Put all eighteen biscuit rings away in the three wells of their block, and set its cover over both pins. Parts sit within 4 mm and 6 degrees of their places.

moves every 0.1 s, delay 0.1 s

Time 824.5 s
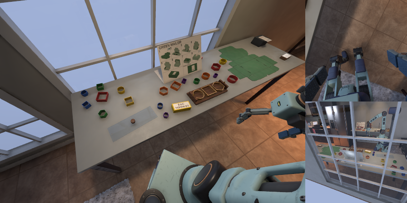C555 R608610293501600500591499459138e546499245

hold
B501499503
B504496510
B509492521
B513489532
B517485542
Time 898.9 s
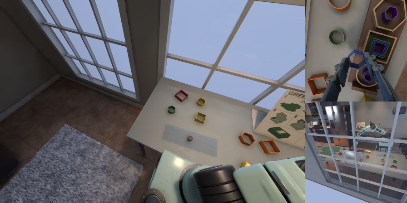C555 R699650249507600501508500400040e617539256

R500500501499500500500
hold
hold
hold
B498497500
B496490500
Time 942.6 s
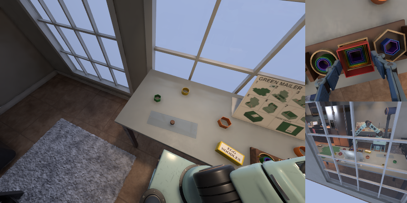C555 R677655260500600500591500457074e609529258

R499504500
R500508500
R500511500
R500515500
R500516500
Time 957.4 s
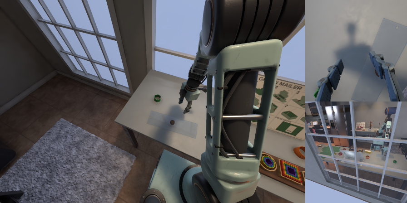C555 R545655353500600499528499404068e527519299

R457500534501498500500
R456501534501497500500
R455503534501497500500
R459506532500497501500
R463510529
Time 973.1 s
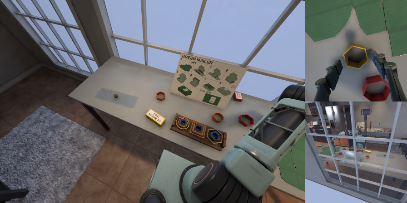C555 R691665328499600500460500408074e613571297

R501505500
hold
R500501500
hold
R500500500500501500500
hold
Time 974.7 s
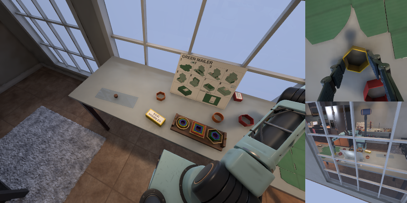C555 R691667328500600500460500408057e613571297

R489470498500495500500
R478466495500494500500e477457508
R466469492500494500500
R456478490499494500500
R451486489499494500500
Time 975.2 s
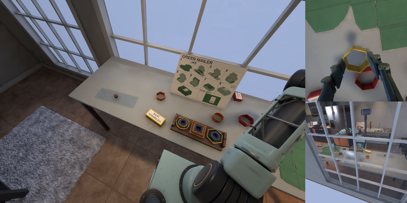C555 R680652325501600501469501405057e600548300

R449491488499494501500
R449495488499494501500
R448498488499494501500
R448499488499495501500
R449500487499495501500
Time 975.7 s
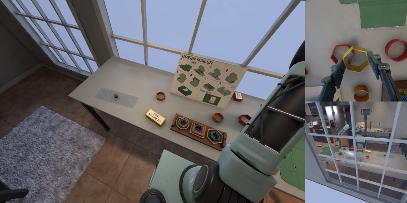C555 R653648319501600501480501402057e581527297

R448500487499494501500
R448500488499494501500
R449500488499494501500
R450500488499494501500
R450499488500494501500
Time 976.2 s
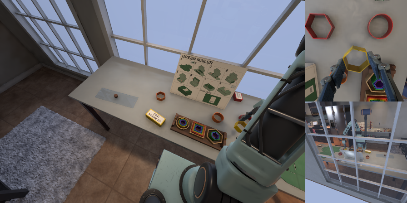C555 R625648312501600500491500400057e566514289

R452499488500494501500
R455500489500494501500
R462501491499495501500
R469505493499495501500
R476510495500494500500
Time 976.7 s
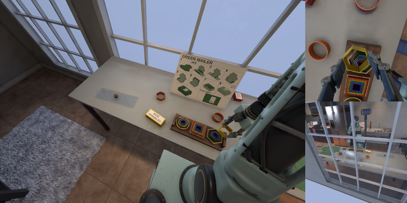C555 R601649306500600500501500400057e556508280

R485514496500495500500
R492514498500496501500e503505511
R498509500e502504508
Re501502503
hold
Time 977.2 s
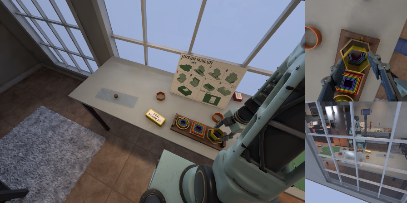C555 R595654305500600500509500400057e556509283

hold
R500502499
R500505499
R500509499
R500512500
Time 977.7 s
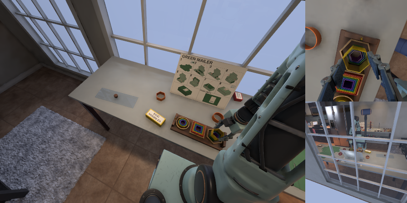C555 R595656305499600500509500400057e558510285

R500514500
R500515500
R500512500
R500509500
hold
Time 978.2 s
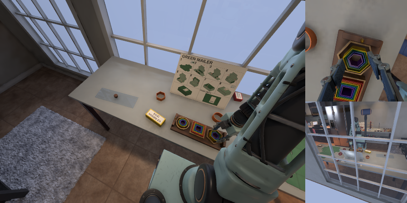C555 R595663305499600500509500400057e562514289

hold
hold
R500501500500501500525
hold
hold
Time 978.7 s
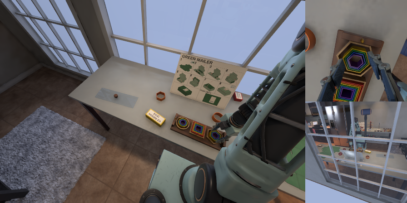C555 R595664305500600500508500400067e563514289

hold
hold
hold
R500498500
R500490500
R502483503
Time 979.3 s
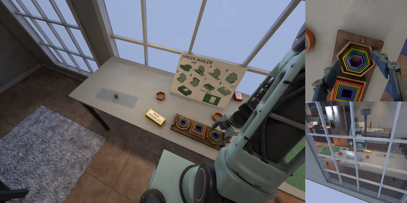C555 R595663305499600500508500400082e562513288

R508481514
R515483527
R519490536
R521498540500501500500
R522502542
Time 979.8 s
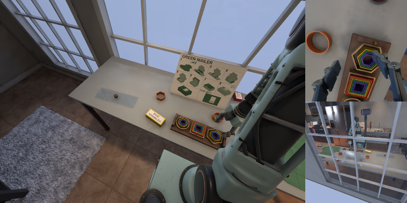C555 R602655317499600500508500400082e559515292

R522504541
R520507537
R516511531
R511513522501501499500
R507512512
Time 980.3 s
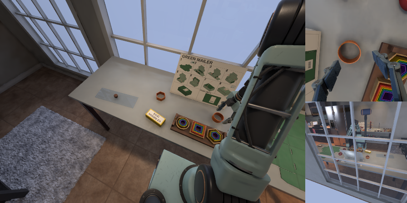C555 R612659337499600500507500400082e563526304

R503507505
hold
R500500500500500500500
hold
hold
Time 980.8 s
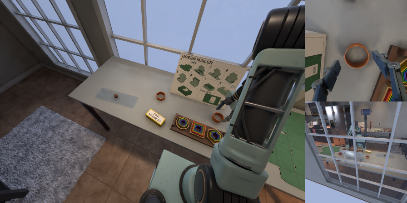C555 R613662339500600500506500400082e564527306

R500505500
R500509499
R500512499
R500512499
R501509500
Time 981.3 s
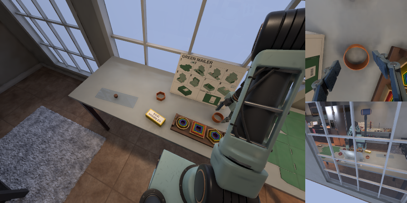C555 R613666339500600500506500400082e566530308

R501506500
R500503500
hold
hold
R500500500500500500473
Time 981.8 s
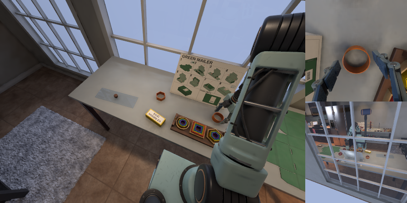C555 R613668339500600500506500400082e566530308

hold
hold
hold
hold
hold
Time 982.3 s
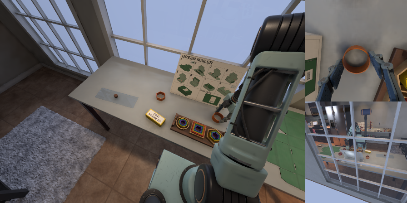C555 R613668339500600500506500400065e567531308

R500498500
R499490500500501500500
R497481500500502500500
R487474497500502500500
R474472495500502500500
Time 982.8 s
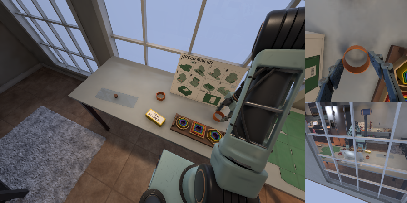C555 R611661338500600500504500400065e563526305

R461477493500502500500
R453486491499503500500
R450494490499503500500
R449497490499503501500
R449498490499502501500
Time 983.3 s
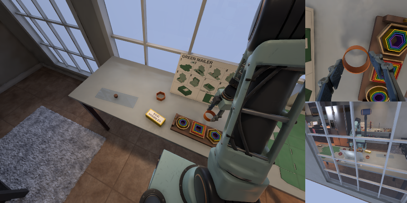C555 R587654333500600500499500400065e547515295

R450499490500502500500
R450500490500503500500
R450500490500503501500
R455501491499503501500e477495489
R460501492499503501500
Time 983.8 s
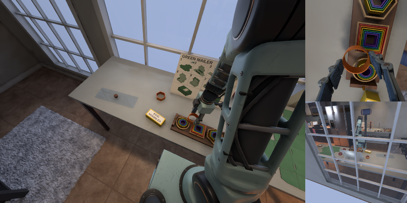C555 R560654328500600500493500400065e534510287

R469502494
R480503496500501500500
R490502498
R497501500500501501500
hold
